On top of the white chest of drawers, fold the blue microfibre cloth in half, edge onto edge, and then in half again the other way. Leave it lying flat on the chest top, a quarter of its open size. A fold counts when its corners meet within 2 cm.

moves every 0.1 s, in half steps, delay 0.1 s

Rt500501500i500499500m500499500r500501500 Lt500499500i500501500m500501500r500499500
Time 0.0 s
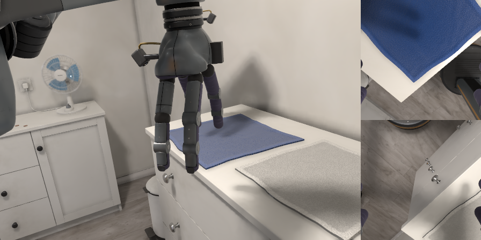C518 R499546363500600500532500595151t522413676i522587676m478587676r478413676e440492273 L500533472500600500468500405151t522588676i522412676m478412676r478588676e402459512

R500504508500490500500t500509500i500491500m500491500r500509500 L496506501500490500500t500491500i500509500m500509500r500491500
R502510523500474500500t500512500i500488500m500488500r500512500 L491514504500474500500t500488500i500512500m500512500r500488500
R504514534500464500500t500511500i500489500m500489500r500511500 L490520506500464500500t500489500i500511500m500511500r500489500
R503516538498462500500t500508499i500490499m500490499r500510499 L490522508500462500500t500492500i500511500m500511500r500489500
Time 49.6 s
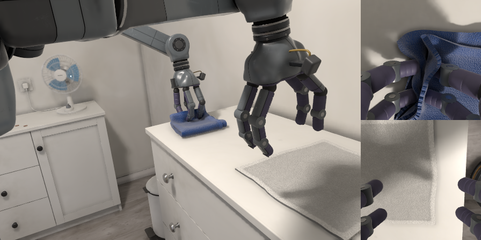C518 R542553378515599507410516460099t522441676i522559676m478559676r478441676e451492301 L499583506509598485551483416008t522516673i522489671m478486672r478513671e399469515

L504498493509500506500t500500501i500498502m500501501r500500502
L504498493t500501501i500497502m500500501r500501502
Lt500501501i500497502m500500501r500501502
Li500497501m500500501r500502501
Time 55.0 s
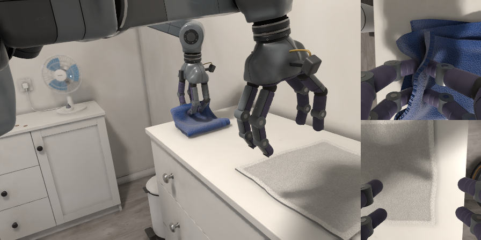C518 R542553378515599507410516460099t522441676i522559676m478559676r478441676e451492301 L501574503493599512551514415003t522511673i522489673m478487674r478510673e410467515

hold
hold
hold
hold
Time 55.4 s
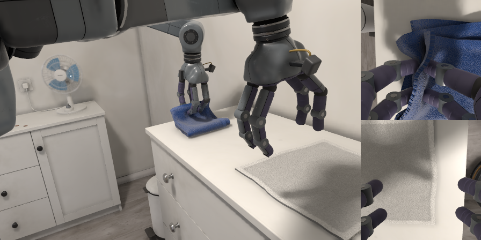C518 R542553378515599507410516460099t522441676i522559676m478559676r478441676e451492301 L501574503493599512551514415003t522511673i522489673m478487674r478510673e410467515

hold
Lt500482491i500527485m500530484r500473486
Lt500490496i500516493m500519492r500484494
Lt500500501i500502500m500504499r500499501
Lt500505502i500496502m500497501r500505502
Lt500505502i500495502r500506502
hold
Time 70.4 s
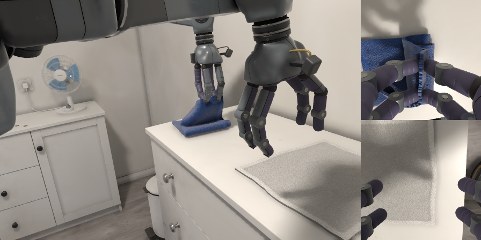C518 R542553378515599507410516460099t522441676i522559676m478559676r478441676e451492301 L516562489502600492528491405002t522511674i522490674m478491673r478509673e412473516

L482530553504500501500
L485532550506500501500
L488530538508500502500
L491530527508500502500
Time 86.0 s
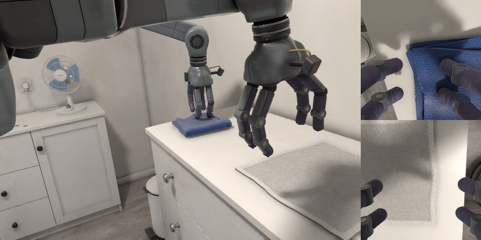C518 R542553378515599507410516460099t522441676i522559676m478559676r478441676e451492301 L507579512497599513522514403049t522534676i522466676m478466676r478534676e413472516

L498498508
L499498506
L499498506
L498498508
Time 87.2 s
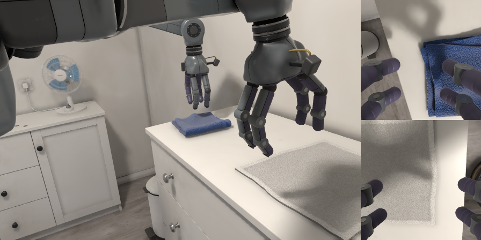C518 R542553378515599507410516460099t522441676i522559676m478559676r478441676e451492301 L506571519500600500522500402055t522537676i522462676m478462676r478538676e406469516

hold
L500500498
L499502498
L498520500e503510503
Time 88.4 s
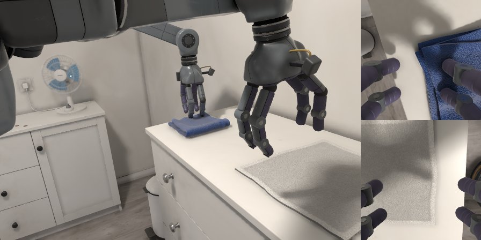C518 R542553378515599507410516460099t522441676i522559676m478559676r478441676e451492301 L499580516500600500522500402056t522537676i522462676m478462676r478538676e403468516

L458500494
L459500500
L461498507
L464496514
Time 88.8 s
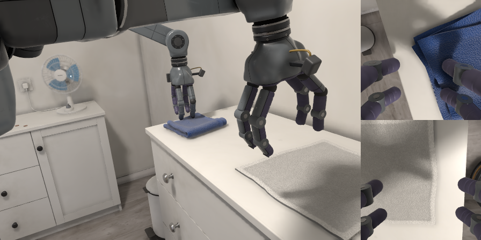C518 R542553378515599507410516460099t522441676i522559676m478559676r478441676e451492301 L490580516500600500522500402056t522537676i522462676m478462676r478538676e396464514

L469490515t500504500i500496500m500496500r500503500
L482472508500498502500t500512500i500488500m500488500r500512500
L496450501500494502500t500503500i500497500m500497500r500503500e479492495
L503438495500492500500t500508500i500492500m500491500r500509500
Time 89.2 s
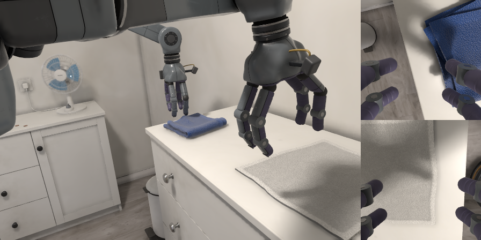C518 R542553378515599507410516460099t522441676i522559676m478559676r478441676e451492301 L486574518500600500524500403071t522545676i522455676m478455676r478545676e391462512

L508434485500492500500t500513500i500487500m500487500r500513500
L516436469500492500500t500516500i500485500m500485500r500515500
L529440450500490500500
L537440433500490502500
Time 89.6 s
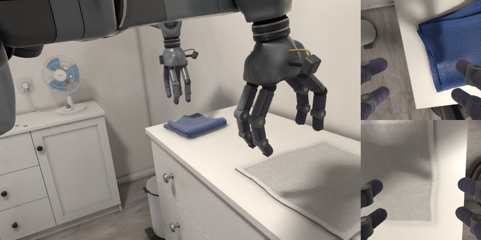C518 R542553378515599507410516460099t522441676i522559676m478559676r478441676e451492301 L490560512501600500530500405097t522559676i522442676m478442676r478557676e389458511

L542440424500490502500r500502500
L544440422500490500500
L540444430500490500500
L523466456
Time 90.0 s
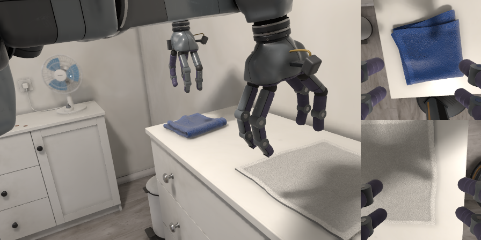C518 R542553378515599507410516460099t522441676i522559676m478559676r478441676e451492301 L499547495500600500538500407100t522560676i522441676m478441676r478559676e397458511

hold
hold
hold
L500498500
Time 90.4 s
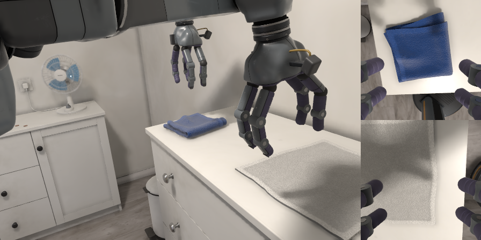C518 R542553378515599507410516460099t522441676i522559676m478559676r478441676e451492301 L500545494500600500538500408100t522560676i522441676m478441676r478559676e398458512

hold
hold
hold
hold
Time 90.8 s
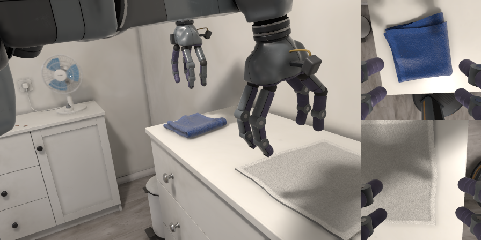C518 R542553378515599507410516461099t522441676i522559676m478559676r478441676e451492301 L500545494500600500538500408100t522560676i522441676m478441676r478559676e398458512

hold
hold
hold
hold
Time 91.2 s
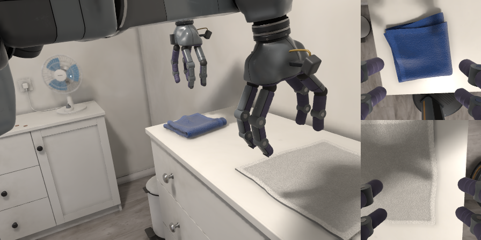C518 R542553378515599507410516461099t522441676i522559676m478559676r478441676e451492301 L500545494500600500538500408100t522560676i522441676m478441676r478559676e398458512

hold
hold
hold
hold
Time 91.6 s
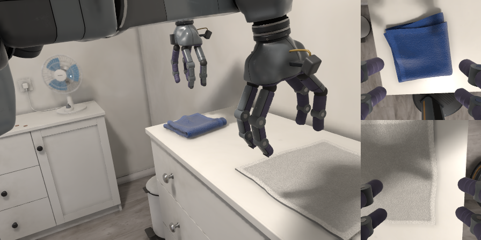C518 R542553378515599507410516460099t522441676i522559676m478559676r478441676e451492301 L500545494500600500538500408100t522560676i522441676m478441676r478559676e398458512

done
